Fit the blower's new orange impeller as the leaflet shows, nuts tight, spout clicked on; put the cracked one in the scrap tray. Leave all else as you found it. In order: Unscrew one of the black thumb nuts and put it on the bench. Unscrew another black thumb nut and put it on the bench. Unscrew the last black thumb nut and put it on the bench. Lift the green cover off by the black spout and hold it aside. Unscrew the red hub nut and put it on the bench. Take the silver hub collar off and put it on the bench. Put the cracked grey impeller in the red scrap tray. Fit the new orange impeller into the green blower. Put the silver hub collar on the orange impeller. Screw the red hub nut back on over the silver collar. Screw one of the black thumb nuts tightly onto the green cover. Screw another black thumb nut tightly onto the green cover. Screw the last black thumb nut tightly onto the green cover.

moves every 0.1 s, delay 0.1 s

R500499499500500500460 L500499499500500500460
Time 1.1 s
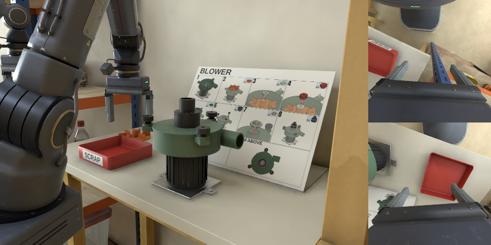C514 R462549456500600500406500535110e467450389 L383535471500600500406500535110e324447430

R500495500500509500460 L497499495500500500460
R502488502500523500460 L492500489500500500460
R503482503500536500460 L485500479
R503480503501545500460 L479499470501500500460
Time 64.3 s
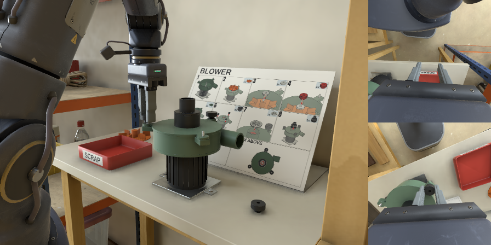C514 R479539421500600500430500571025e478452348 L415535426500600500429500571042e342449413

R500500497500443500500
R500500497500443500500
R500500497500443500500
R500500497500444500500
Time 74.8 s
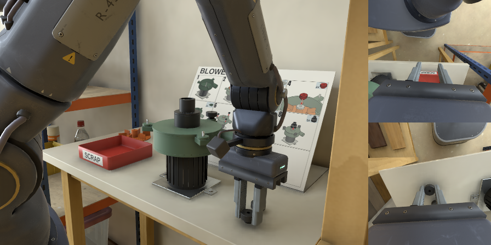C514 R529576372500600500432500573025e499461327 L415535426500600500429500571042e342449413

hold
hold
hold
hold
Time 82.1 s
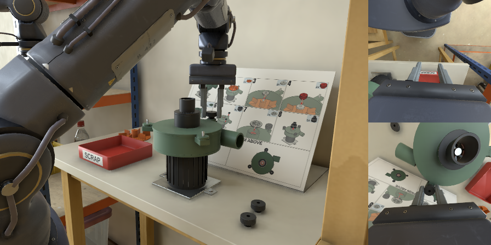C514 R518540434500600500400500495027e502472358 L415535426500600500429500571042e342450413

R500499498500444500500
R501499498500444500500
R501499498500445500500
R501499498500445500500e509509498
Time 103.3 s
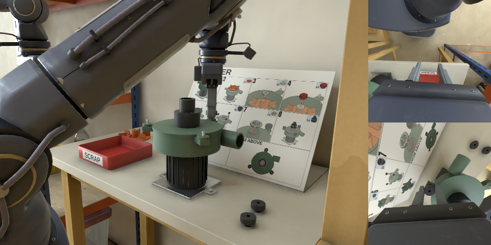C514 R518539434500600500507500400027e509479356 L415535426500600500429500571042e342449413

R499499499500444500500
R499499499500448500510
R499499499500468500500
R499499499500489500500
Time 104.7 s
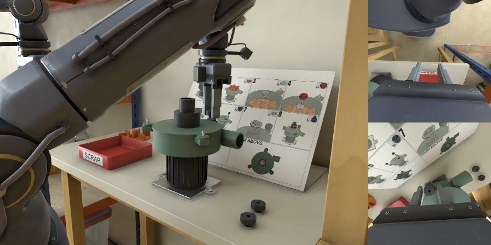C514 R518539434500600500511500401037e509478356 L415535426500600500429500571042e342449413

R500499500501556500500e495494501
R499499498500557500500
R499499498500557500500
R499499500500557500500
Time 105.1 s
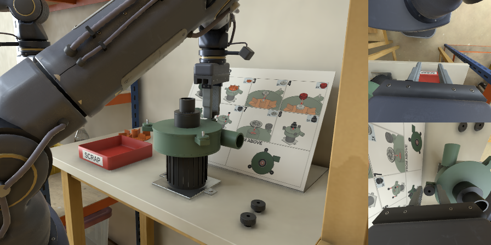C514 R518539434500600500432500427037e505475357 L415535426500600500429500571042e342449413

R500499499500556500500
R500499499500556500500e493494502
R499499499500556500500
R499499500500557500500
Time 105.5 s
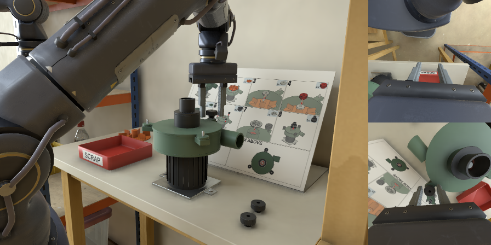C514 R518539434500600500400500503037e502472358 L415535426500600500429500571042e342449413

R500499499500557500500
R500499499500557500500
R499499499500557500500e493495502
R499499499501556500500
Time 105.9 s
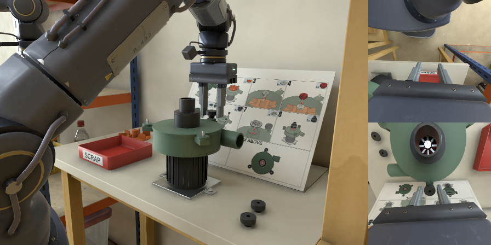C514 R518539434500600500437500578037e498469359 L415535426500600500429500571042e342449413

R500500499500557500500
R500499499500556500500
R499499500500556500500
R499499499500556500500
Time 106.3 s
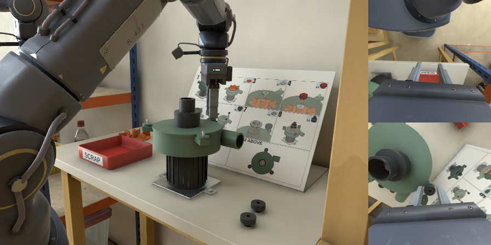C514 R518539434500600500518500598037e493466361 L415535426500600500429500571042e342449413

R500500499500552500463e493497503
R500499499500534500500
hold
hold
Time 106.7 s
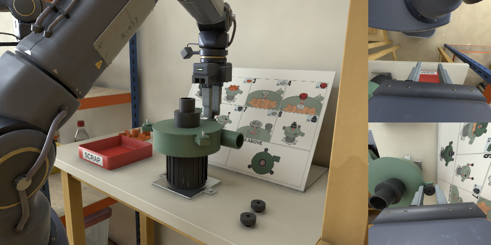C514 R518539434500600500563500578027e491465362 L415535426500600500429500571042e342449413

hold
hold
R499499499500476499500
R499499499500453499500
R499499499500445500500
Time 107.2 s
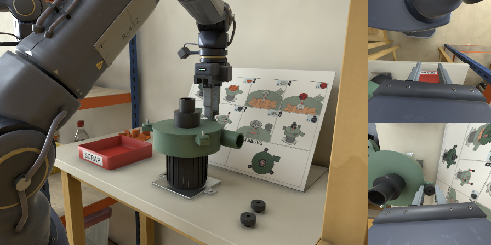C514 R518539434500600500532500595027e493465361 L415535426500600500429500571042e342449413

R499499499500444500500
R499499499500444500500e512507496
R499499499500443500500
R499499499500444500500
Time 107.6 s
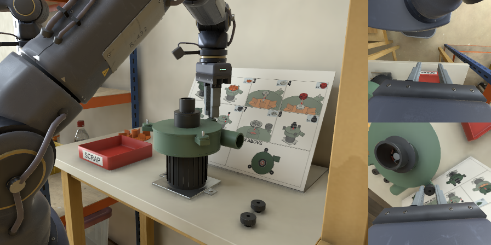C514 R518539434500600500450500587027e497468359 L415535426500600500429500571042e342449413

R499499499500443500500
R499499499500443500500
R499499499500444500500
R499499499500444500500e511510498
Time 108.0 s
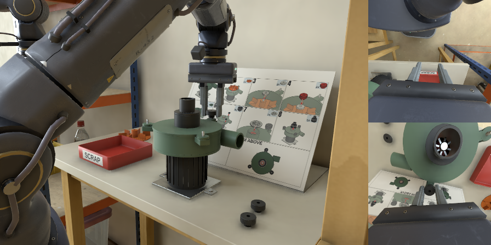C514 R518539434500600500402500519027e501470358 L415535426500600500429500571042e342449413

R499499499500444500500
R499499499500444500500
R500499499500444500500
R500499499500444500500
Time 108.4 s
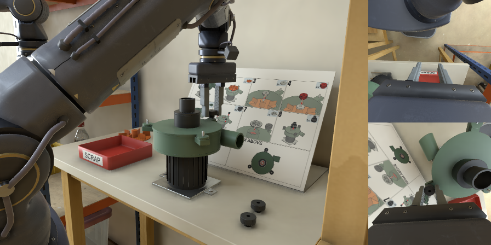C514 R518539434500600500421500438027e505474357 L415535426500600500429500571042e342449413

R500499499500443500500e510511499
R500499499500443500500
R500498499500444500500
R500498499500443500500
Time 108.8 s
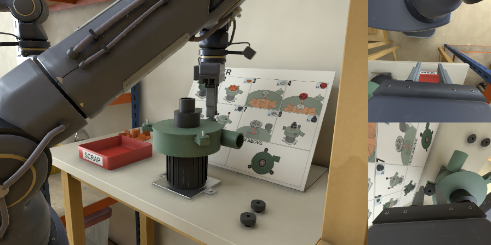C514 R518539434500600500495500400027e508478356 L415535426500600500429500571042e342449413

R500497499500443499500
R500497499500444499500e507510500
R499499499500448500500
R499500499500467500500
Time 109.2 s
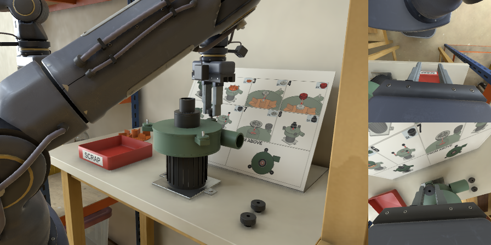C514 R518538434500600500571500430027e511482356 L415535426500600500429500571042e342449413

R499499499500489500500
hold
hold
R499491499500501500500
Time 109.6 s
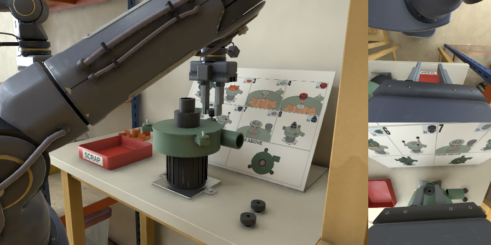C514 R518538434500600500578500437027e511482356 L415535426500600500429500571042e342449413

R501484497500505500500
R508482487500521500500
R517484476500538500500
R523492468500548500500e501488472
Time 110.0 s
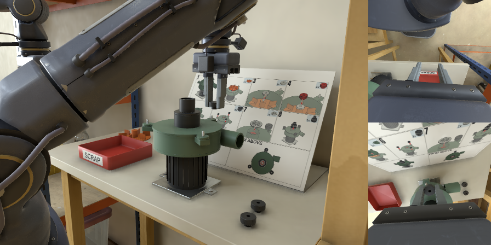C514 R522532429500600500554500416027e510477351 L415535426500600500429500571042e342449413

R525502465500549500500
R526508464500550500500
R525510464500551500500
R526511464500552500500
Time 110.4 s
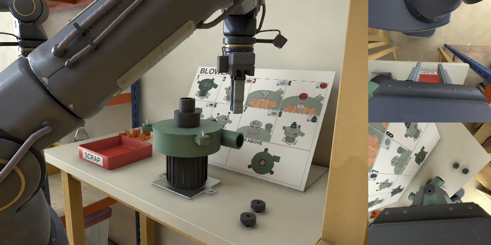C514 R533534413500600500481500402027e509472338 L415535426500600500429500571042e342450413

R526512465500551500500
R525515465500551500500e499496480
R523519467500550500500
R520525471500551500500
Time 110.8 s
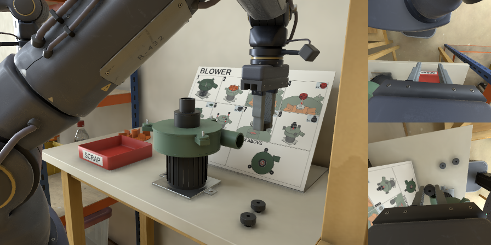C514 R544542398500600500417500444027e508470329 L415535426500600500429500571042e342449413

R517531475500551500500
R514537480500552500500
R510541485500552500500
R505542492500551500500
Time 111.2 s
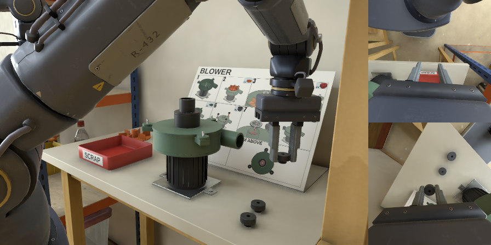C514 R550558389500600500402500519027e509471328 L415535426500600500429500571042e342449413

R501541497500548500500e509511510
R499535499500537500500
R499527499500524500500
R499517500500512499500
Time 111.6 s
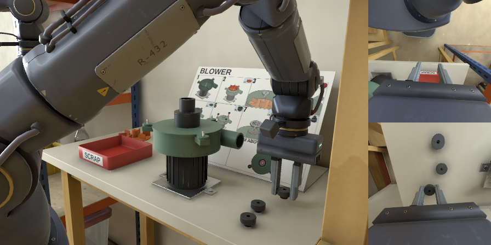C514 R550574388499600500427500569027e512475333 L415535426500600500429500571042e342449413

R499509500500503499516
hold
R500501500
hold
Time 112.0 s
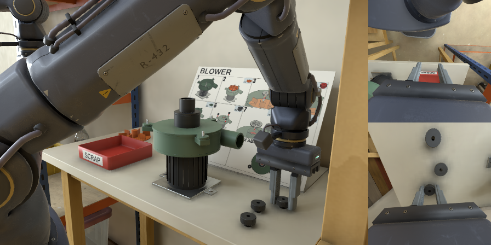C514 R551576388500600500429500571027e513476333 L415535426500600500429500571042e342449413

hold
R499499499
hold
hold
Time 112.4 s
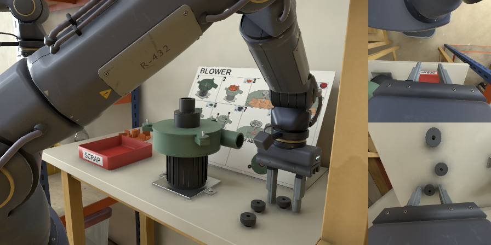C514 R551576388500600500429500571043e513476333 L415535426500600500429500571042e342449413

hold
R499490500
R499479500501500500512
R499466500501499500500
R499456499500498500500
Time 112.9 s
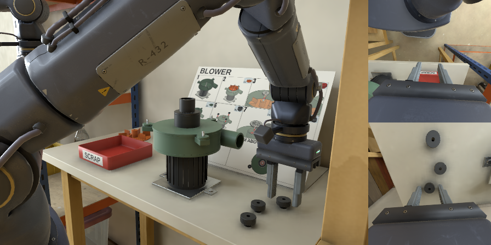C514 R550570388500600500429500570043e510472331 L415535426500600500429500571042e342449413

R497450501499497500500
R494450503500496500500
R489452506500496500500
R482454509500497500500
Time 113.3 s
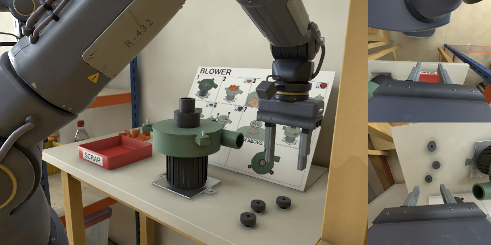C514 R549549389501600500426500567055e503465329 L415535426500600500429500571042e342449413

R473458514500497500500e487488499
R468465516500496501500
R462471519499496501500
R460477522499497500500
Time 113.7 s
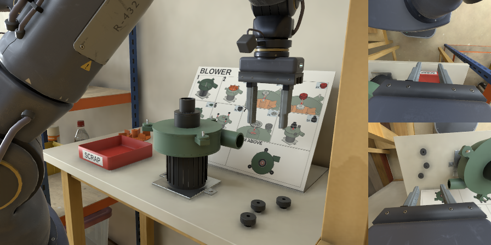C514 R537532396500600500422500563055e497460330 L415535426500600500429500571042e343449413

R457480523500497500500
R457481523500496500500
R457482522500496500500
R458484522500497500500
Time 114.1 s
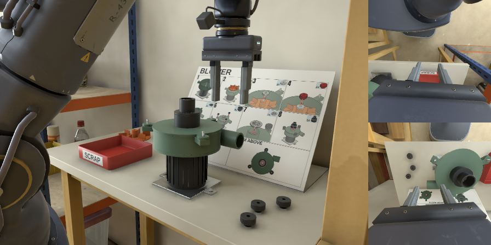C514 R519523407500600500419501558055e492457334 L415535426500600500429500571042e343449413

R459488521500497500500
R463493520501497501500
R476503512
R492511503500499500500
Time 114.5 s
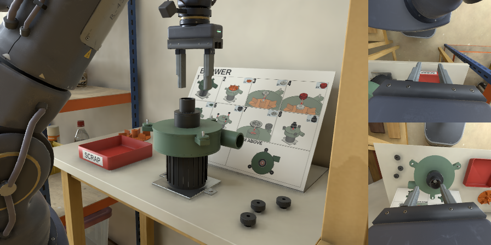C514 R503519416500600500416500555055e490456339 L415535426500600500429500571042e343449413

R499509500
hold
hold
hold
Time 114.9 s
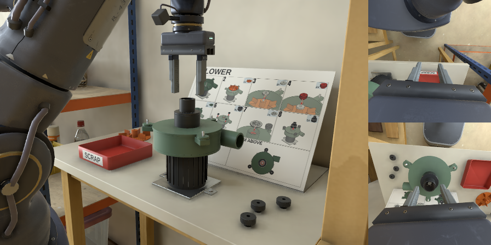C514 R502523417500600500416500554055e491456339 L415535426500600500429500571042e342449413

R500505499
R500511499e505504500
R500515499
R500516499
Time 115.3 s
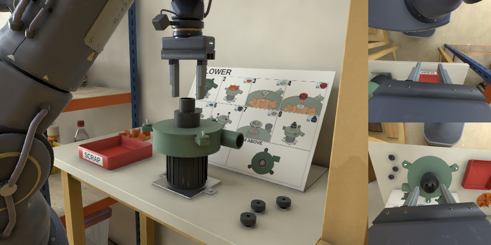C514 R502527416500600500416500554055e492457340 L415535426500600500429500571042e342450413

R499513499
R499509499500500500495
hold
R500500499500500500495
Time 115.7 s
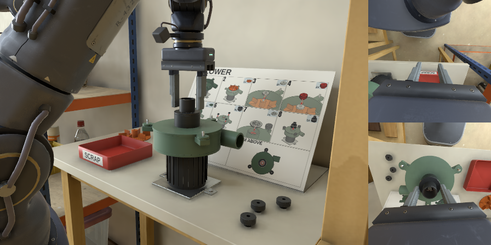C514 R502531416500600500416500554055e493458340 L415535426500600500429500571042e342450413

hold
hold
R499499500500500500495
hold
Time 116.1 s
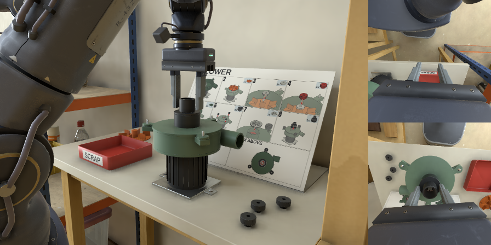C514 R502531416500600500416500554045e493458340 L415535426500600500429500571042e342450413

R499500499501500500495
hold
R499499499500500500495
hold
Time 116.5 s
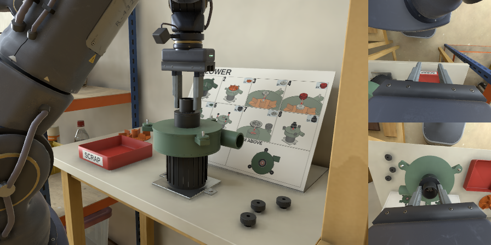C514 R502531416500600500416500554036e493458340 L415535426500600500429500571042e342450413

R500499499500500500495
hold
R499499499500500500495
R499499499500500500504
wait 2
R499496499500500500490
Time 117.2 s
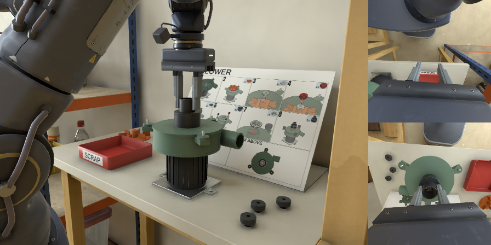C514 R502531416500600500416500554035e493458340 L415535426500600500429500571042e342450413

R499492499
R500489500
R500489500
R500485499
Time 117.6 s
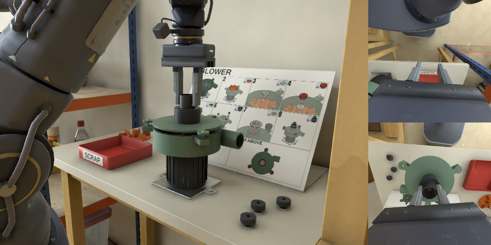C514 R502528416500600500416500554035e492457340 L415535426500600500429500571042e342450413

R502481496
R511481488
R520483479
R526488473
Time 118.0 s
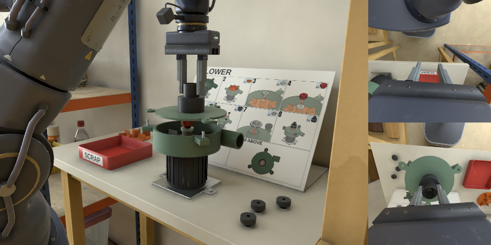C514 R507521412500600500416500554035e491456335 L415535426500600500429500571042e342450413

R528494471
R529499470
R529501470
R528501471
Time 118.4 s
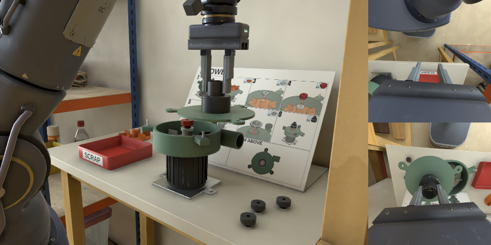C514 R519521399500600500416500554035e489454326 L415535426500600500429500571042e342450413

R528501471
R529502470
R529502471
R528502471
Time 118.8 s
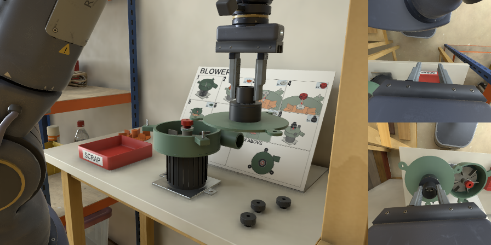C514 R532522386500600500416500554035e489454321 L415535426500600500429500571042e342450413

R526501473e504503490
R520500480
R514500485
R505499493
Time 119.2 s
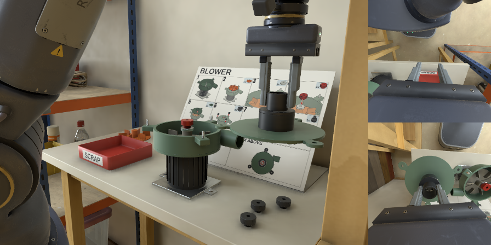C514 R541523376500600500416500554035e490455318 L415535426500600500429500571042e342449413

R501498498
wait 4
R498498500
hold
hold
hold
